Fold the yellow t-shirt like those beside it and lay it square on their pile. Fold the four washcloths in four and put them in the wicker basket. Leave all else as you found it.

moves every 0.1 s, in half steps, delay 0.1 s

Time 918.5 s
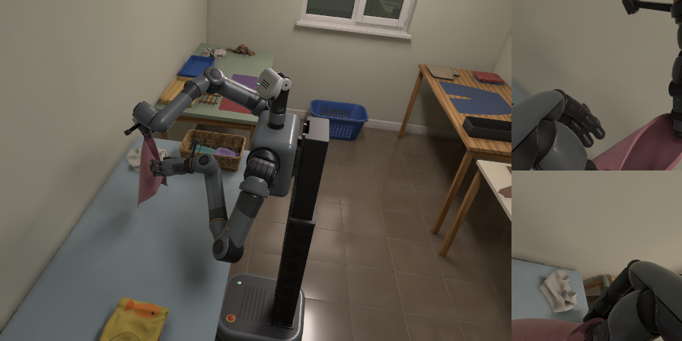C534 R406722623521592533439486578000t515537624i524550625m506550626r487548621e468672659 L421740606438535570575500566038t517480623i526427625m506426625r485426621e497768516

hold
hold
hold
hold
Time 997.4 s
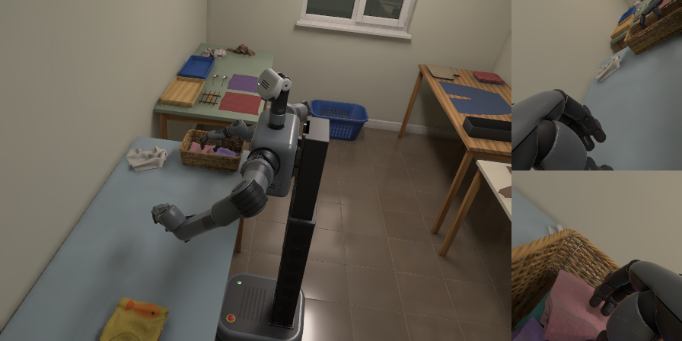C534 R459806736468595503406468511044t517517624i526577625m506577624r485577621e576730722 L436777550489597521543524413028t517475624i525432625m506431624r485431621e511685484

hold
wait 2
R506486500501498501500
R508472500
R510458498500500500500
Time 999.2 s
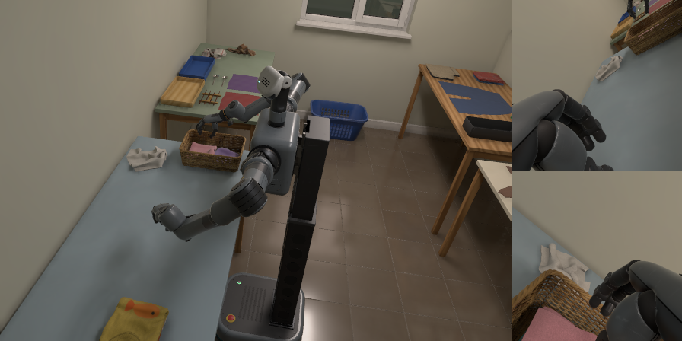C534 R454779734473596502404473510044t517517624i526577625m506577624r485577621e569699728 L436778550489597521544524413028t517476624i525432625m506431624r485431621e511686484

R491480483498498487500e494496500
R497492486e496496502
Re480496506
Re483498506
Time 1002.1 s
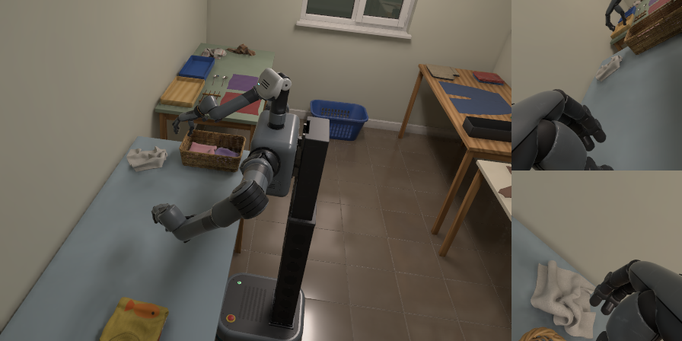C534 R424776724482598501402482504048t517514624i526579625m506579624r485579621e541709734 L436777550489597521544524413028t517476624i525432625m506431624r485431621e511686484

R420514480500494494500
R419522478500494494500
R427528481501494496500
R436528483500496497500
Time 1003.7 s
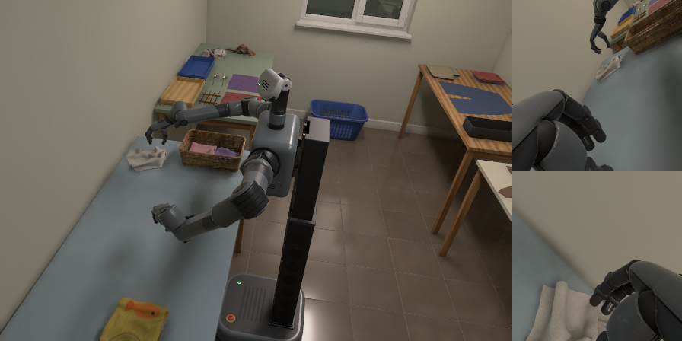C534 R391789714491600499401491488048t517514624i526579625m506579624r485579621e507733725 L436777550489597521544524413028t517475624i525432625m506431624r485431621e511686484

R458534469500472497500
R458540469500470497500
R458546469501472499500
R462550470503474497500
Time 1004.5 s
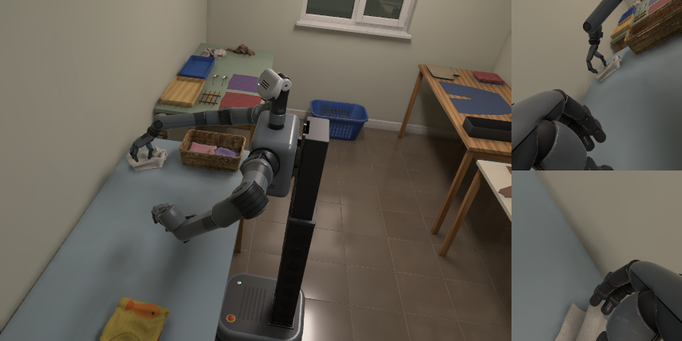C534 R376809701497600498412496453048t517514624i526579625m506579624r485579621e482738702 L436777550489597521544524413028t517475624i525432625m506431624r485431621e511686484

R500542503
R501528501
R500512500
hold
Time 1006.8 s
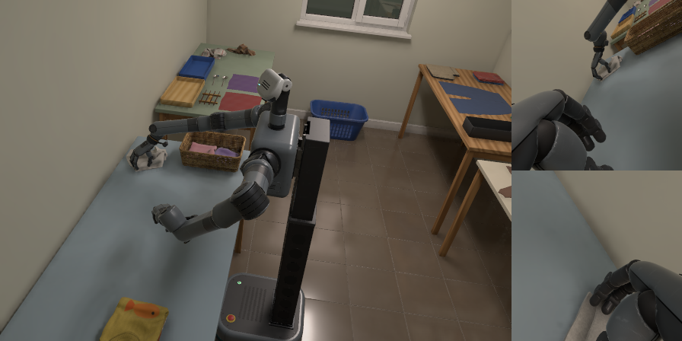C534 R376818702497600499412497452046t517516623i526579625m506579624r485579621e476739694 L436777550489597521544524413028t517475624i525432625m506431624r485431621e511686484

Rm500499501
Rt500496500
R506510503
hold
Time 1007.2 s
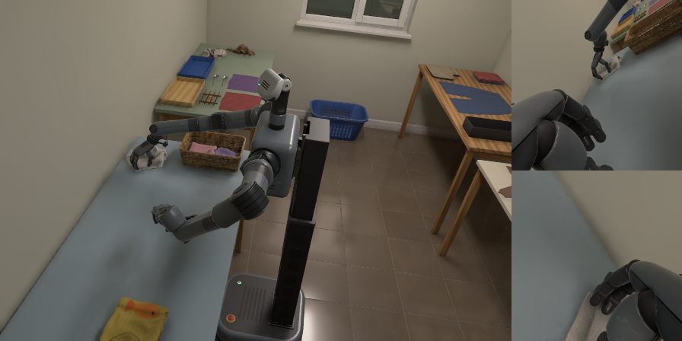C534 R376818702497600499412497452046t517516623i526579625m506579625r485579621e477739695 L436777550489597521544524413028t517475624i525432625m506431624r485431621e511686484

Rt500496501
hold
hold
Rt500504500i500495500m500494500r500495500
hold
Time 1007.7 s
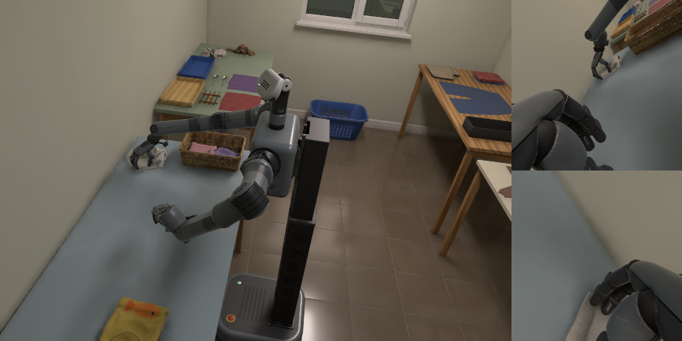C534 R376818702497600499412496452046t517515624i526577625m506578625r485578621e478739695 L436777550489597521544524413028t517475624i525432625m506431624r485431621e511686484

Rt500505500i500495500m500494500r500495500
R503510503i500495500m500494500r500495500
R501510501t500505500i500496500m500494500r500495500
Rt500505500i500496500m500494500r500495500
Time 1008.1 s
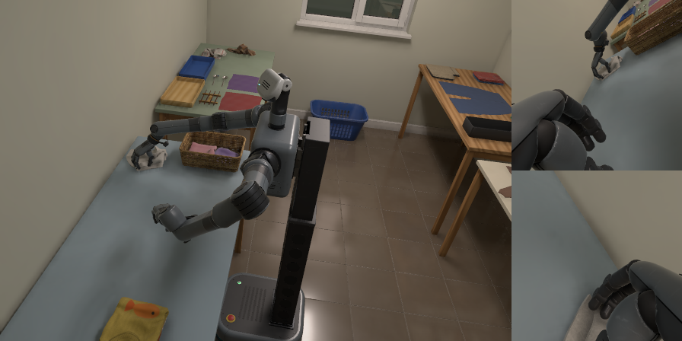C534 R377818703497600499412497452036t517519624i526571625m506571625r485571621e478739695 L436777550489597521543524413028t517475624i525432625m506431624r485431621e511686484

Rt500505500i500496500m500494500r500495500
Rt500506500i500496500m500494500r500495500
Rt500506500i500496500m500494500r500495500
R503508500t500507499i500496500m500494499r500495500
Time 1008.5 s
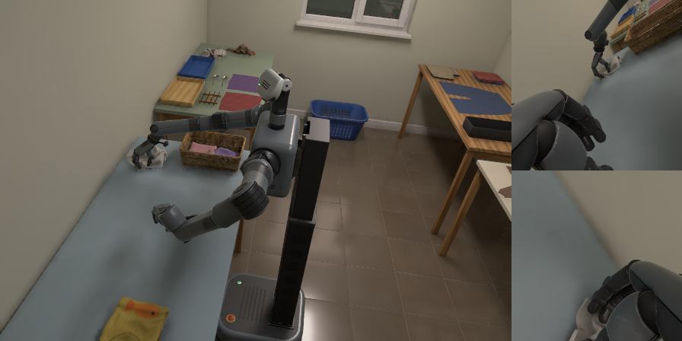C534 R377818703497600499412497452027t516522624i525566625m506565625r486565621e477739695 L436777550489597521543524413028t517475624i525432625m506431624r485431621e511686484

Rt501507499i500496500m500494499r500495500
R503510500t501507500i500495500m500494500r500495500
Ri500495500r500495500
Rt501501500i500495500m500494500r500494500
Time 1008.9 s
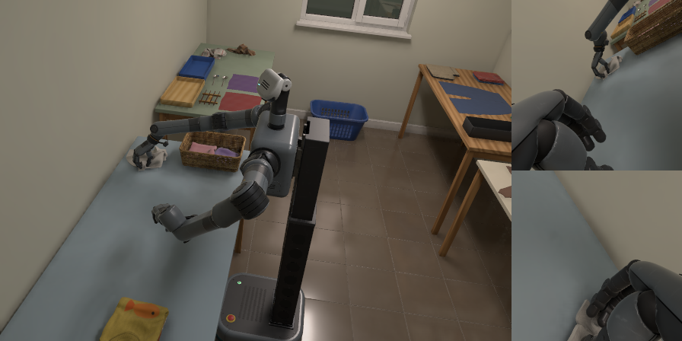C534 R377817702497600499412497452018t516526624i525560625m506560625r486558621e478739695 L436777550489597521544524413028t517476624i525432625m506431624r485431621e511686484

Ri500495500m500499499r500494500
Ri500495500r501494500
Ri500495500r501494500
Ri499494500r500494499
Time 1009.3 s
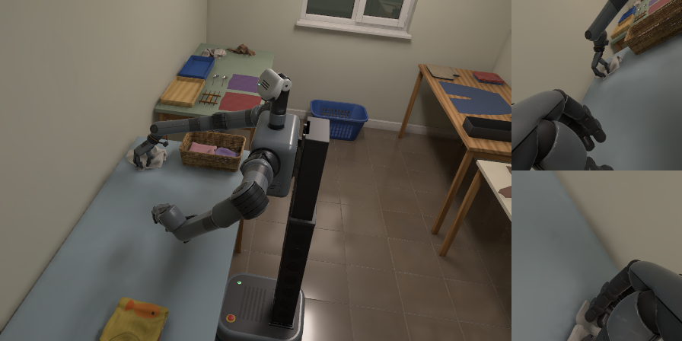C534 R376818702497600499412497452015t516525624i524555625m506559624r487551622e478739695 L436777550489597521544524413028t517476624i525432625m506431624r485431621e511686484

Ri499494499
Rt501504500i500496499r500500499
Rt502515497i499494497m500497499r500501500
Rt503526492i499489495m500494498
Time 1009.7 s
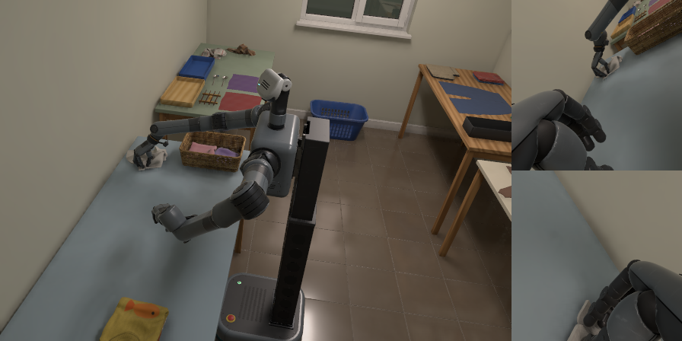C534 R377818702497600499412497452011t516527624i524549624m506559624r487549621e478739695 L436777550489597521544524413028t517476624i525432625m506431624r485431621e511686484

R501510501t504533488i499485493m500491497
Rr500499500
Ri499487494m500492497r500498500
Rt504523490m500491497
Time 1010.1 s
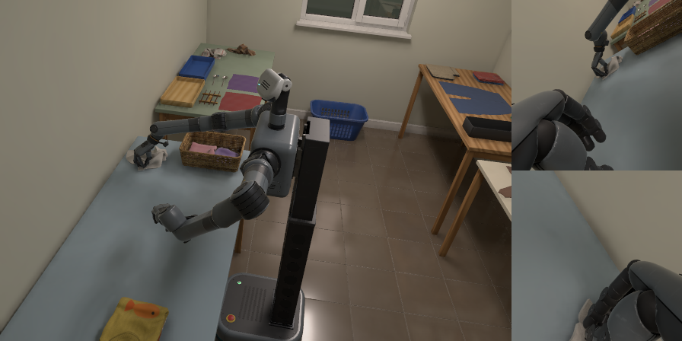C534 R377818703497600499412497452000t516538622i523546623m506556624r487548621e477739695 L436777550489597521544524413028t517475624i525432625m506431624r485431621e511686484

R503510500t504524490i499486493
Ri499486493
Rm500491496
Rt505525489i499485493
hold
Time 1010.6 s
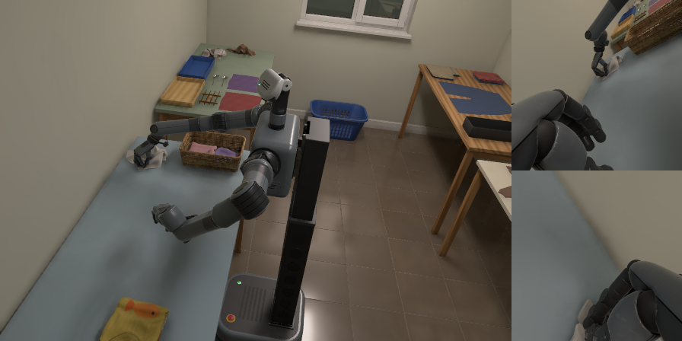C534 R376818702497600499412496452000t516538622i523545623m506555624r487548621e478739695 L436777550489597521544524413028t517475624i525432625m506431624r485431621e511686484

Rt505526489
Rm500491496
hold
Rm500490496
hold
R503508503
Rt505527488
R504510501
hold
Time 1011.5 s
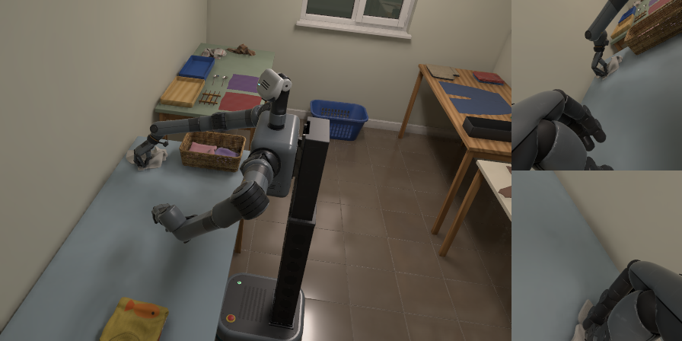C534 R376818702497600498412496452000t515537622i523544623m506554624r487548621e478739695 L436777550489597521544524413028t517475624i525432625m506431624r485431621e511686484

hold
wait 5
R503498503
R504484501
R504468501499500501500
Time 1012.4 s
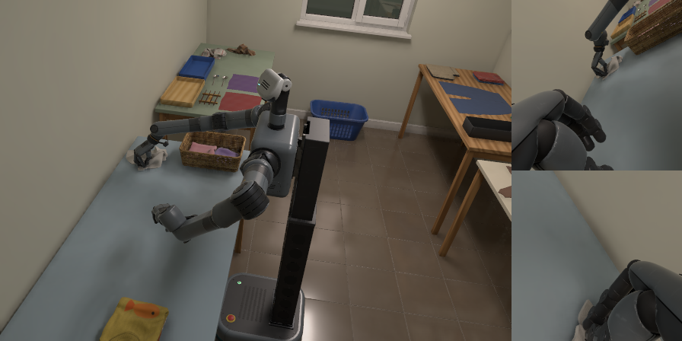C534 R377817703497600498412497452000t515538622i523545623m506554624r487548621e480740698 L436777550489597521544524413028t517476624i525432625m506431624r485431621e511686484

R506454500
R507448498497500503500
R507446496497500503500
R508448494497500503500
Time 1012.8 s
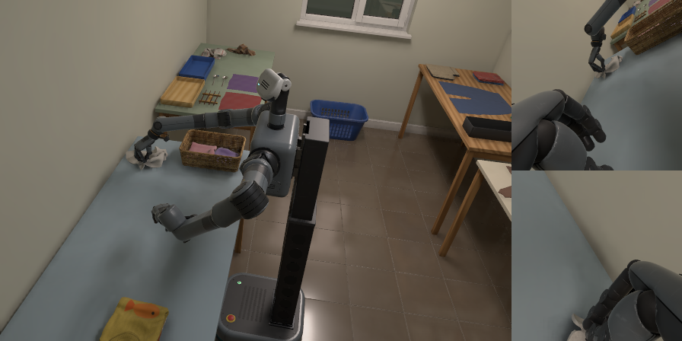C534 R378807702495600497412494452000t515538622i523545623m506554624r487548621e486739707 L436777550489597521544524413028t517475624i525432625m506431624r485431621e511686484

R508452491
R507462493499500501500
R505468494500500503500
R504482496
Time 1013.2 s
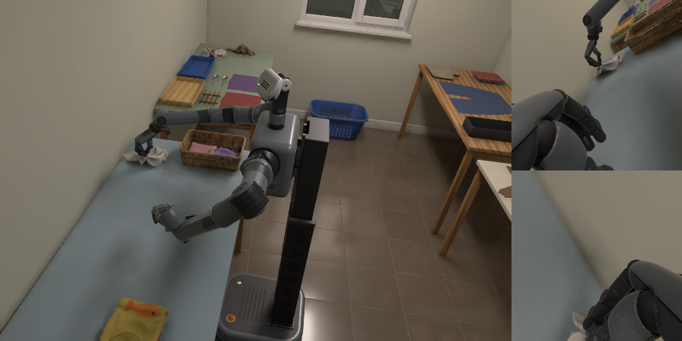C534 R379798701493600496412492452000t515538622i523545623m506554624r487548621e491737713 L436777550489597521544524413028t517476624i525432625m506431624r485431621e511686484

hold
hold
hold
hold
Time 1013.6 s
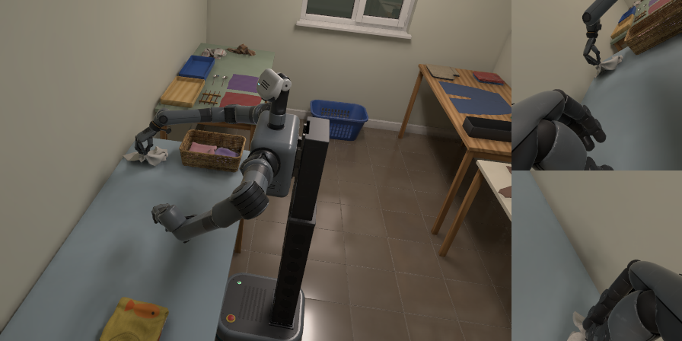C534 R380796700493600496413492452000t515538622i523545623m506554624r487548621e491737713 L436777550489597521544524413028t517475624i525432625m506431624r485431621e511686484

hold
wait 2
Le494492503
hold
L503502500501498499500
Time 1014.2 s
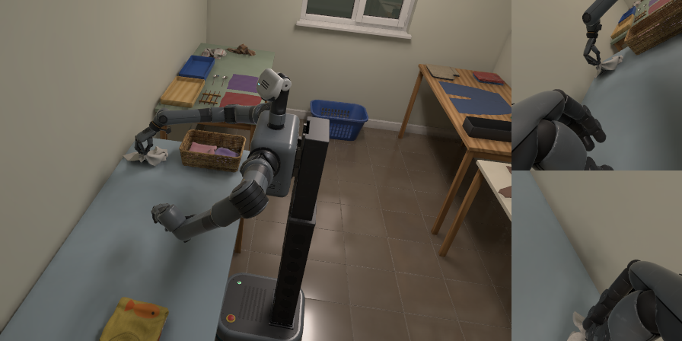C534 R379796700493600496413492452000t515538622i523545623m506554624r487548621e491736713 L436778550490597521544524413028t517476624i525432625m506431624r485431621e511685484

Le496492504
hold
Le495490506
hold
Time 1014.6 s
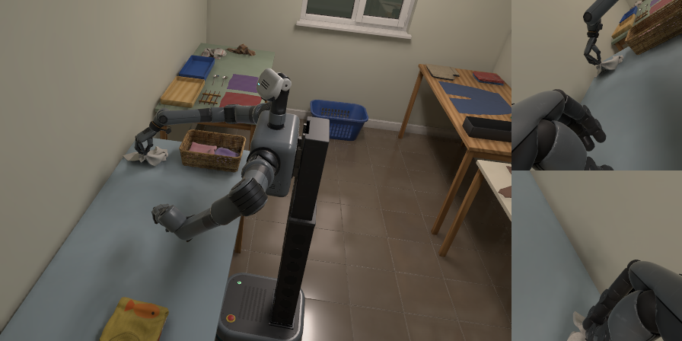C534 R380796700493600496413492452000t515538622i523545623m506554624r487548621e491737713 L436777550489597522544524414028t517475624i525432625m506431624r485431621e510683485

Le495488506
hold
Le493486507
Le490484510
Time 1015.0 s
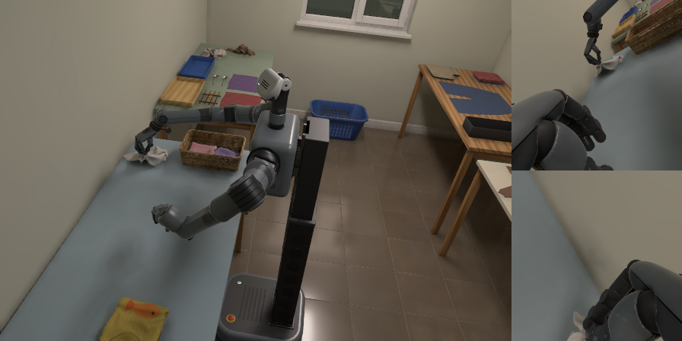C534 R380796700493600496413492452000t515538622i523545623m506554624r487548621e491737713 L436777550489597522544524414028t517475624i525432625m506431624r485431621e509681486

R500496500 Lt500503500i500496500m500497500r500496500
R501484499499500501500 L497498503501502499500t500508500i501492500m500492500r499492500e492496503
R503470497497500503500 L496496507504502496500
R504460496497500503500 L496496507505502494500
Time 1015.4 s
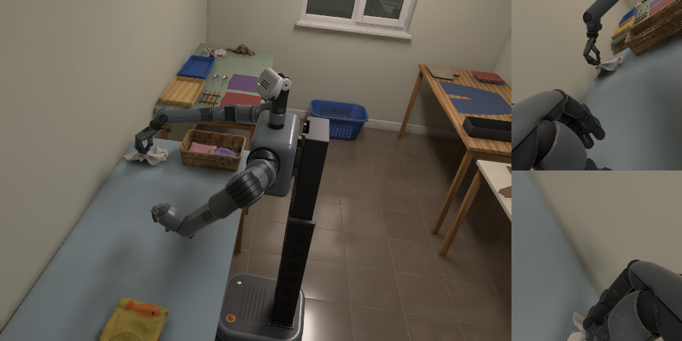C534 R380793700492600495413491452000t515538622i523545623m506554624r487548621e492736714 L436777551491597523543524413040t517482624i526425625m506425624r485425621e507680487

R503454494497500503500e510482518 L495496509507504493500
R503450494499500504500e509478520 L495494511508504491500r500499500
R503446491499500504500 L493494513507504490500
R504442493497500503500 L493494513510502490500
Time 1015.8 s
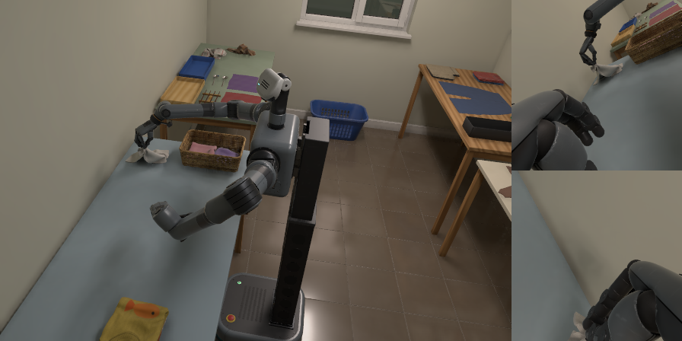C534 R380783699489599494413488453000t515538622i523545623m506554624r487548621e495732718 L435776554498596528542526413043t517483624i526424625m506423624r485423621e507687484

R504438493496500504500 L493496510512500490500
R504432493496500504500 L493494513514500488500
R505430491497500506500 L493496516514500488500
R504430484 L491496519517498488500
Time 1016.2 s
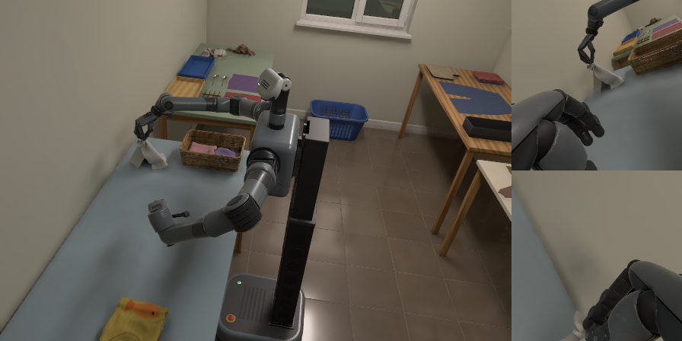C534 R381768697485599492413483453000t515538622i523545623m506554624r487548621e497728721 L434775557506593537545530416043t517483624i526424625m506423624r485423621e507699481

R508432474497500503500 L491494519519494485500
R509430464497500503500 L492494517522492485500
R512432456 L492494517524490487500
R512430456499500501500 L493496516522486485500
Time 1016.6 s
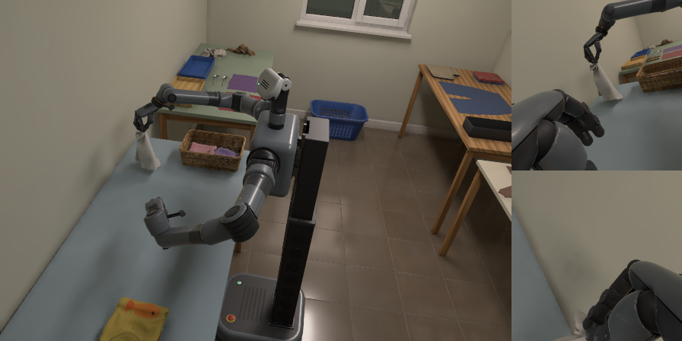C534 R383754690484598490414481453000t515539622i523545623m506553624r487548621e498723723 L432774562513585551553538424043t517483624i526424625m506423624r485423621e506708481

R510432460m500491496e500472506 L493496516522484485500
R509440462497500503500 L493496516522482485500
R512448459 L493496516521480487500
R514458447500500500500 L496498516521480487500
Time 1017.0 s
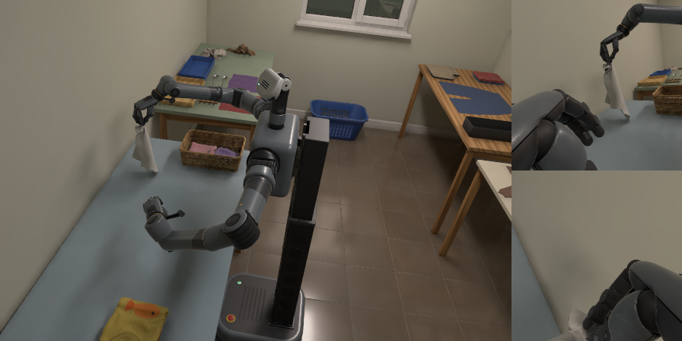C534 R385740681482598489414479454000t514540622i523545623m506550623r487548621e498719724 L430773566514573566566543439043t517483624i526424625m506423624r485423621e508714480

R517466439t506525489 L495498514521478487500
R518474429501498499500 L495496514519476485500e527540501
R515482443m500494497 L497496511515482490500e524532501
R506492473i499489493r500504500 L500498506507492496500e513516501
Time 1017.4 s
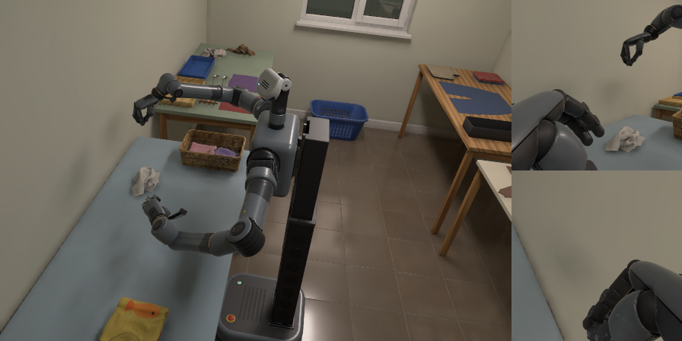C534 R389734667483598490414480453000t514541622i523546623m506550623r487548621e495717723 L429772569510562578579543456043t517483624i526424625m506423624r485423621e513721480

R501498496
Ri499488493
Rt505520491i499489494m500494497
R498512496500504500500t503509496i500498499m500503500r499507501
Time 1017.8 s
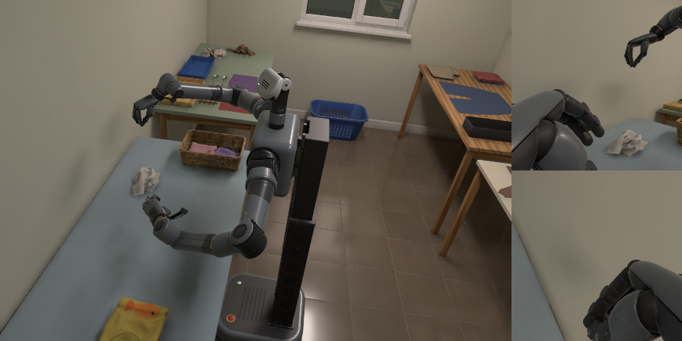C534 R389734667483598490414480453000t514542622i524548623m506550624r487551621e495717722 L429771569509562578579543457043t517483624i526424625m506423624r485423621e514722480

R497528492501508499500t501483502i502522503m500522503r498519502
R495546487503512497500t499464502i504538503m500539502r497537500
R494556486501514496500t500460502i504539501m500532501r497530500
R494564483500516497500t501473500m500517499
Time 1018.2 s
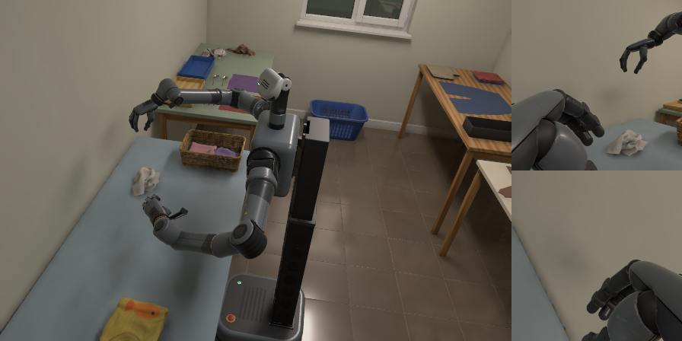C534 R388743665484598492410483460055t515513624i527583627m506584627r484584622e494721721 L429771569509562578579543456043t517483624i526424625m506423624r485423621e514722480

R492570482501520496500i501510498m500509498r499508499
R494576480501522496500i500503499m500505499
R491582480503522497500t501499500i500500499m500503499r500503499
R491586480503522497500
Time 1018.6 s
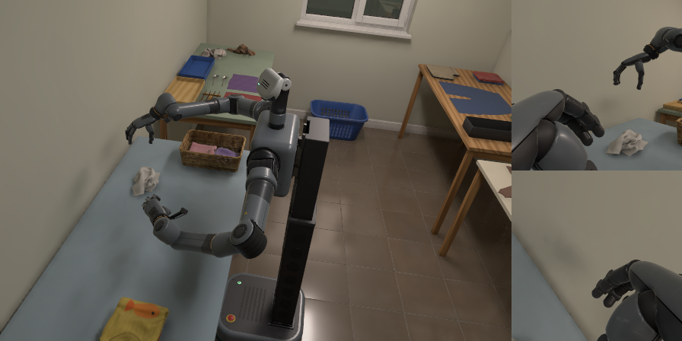C534 R387759661487599495405486474075t516501624i528593625m506592625r483592621e493729717 L429771569509562578579543456043t517483624i526424625m506423624r485423621e514722480

R492588482503524494500
R492590482503524494500
R491590483501524496500
R491588483501522496500e489538465
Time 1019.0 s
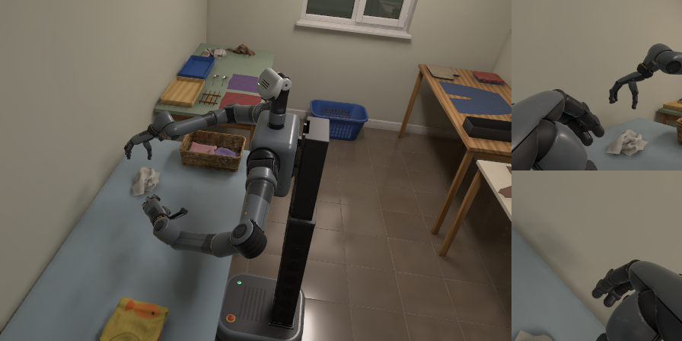C534 R385778657490600498401490491075t517501624i528592625m506592625r483593621e490739710 L429771569509562578579543456043t517483624i526424625m506423624r485423621e514722480

R493586485501520496500e488534464
R494582486501518496500e491534463
R495578487501516496500e492534462
R494570489500514497500e492528465
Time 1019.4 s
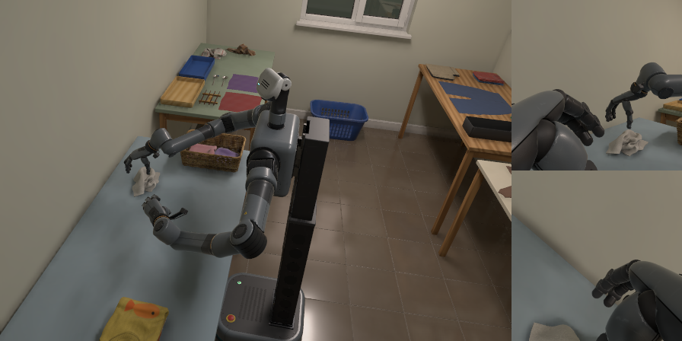C534 R383796654494600500400494505075t517501624i528592625m506592625r483593621e487746702 L429771569509562578579543456043t517483624i526424625m506423624r485423621e514722480

R495564490500514497500
R496552493500512497500
R497544494500508497500
R497526497500506500500
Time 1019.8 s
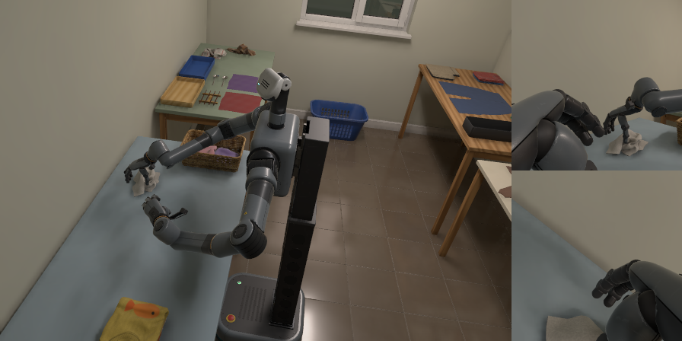C534 R382808652497600500401497513075t517501624i528592625m506592625r483593621e486750696 L429771569509562578579543456043t517483624i526424625m506423624r485423621e514722480

R500510500
hold
hold
hold
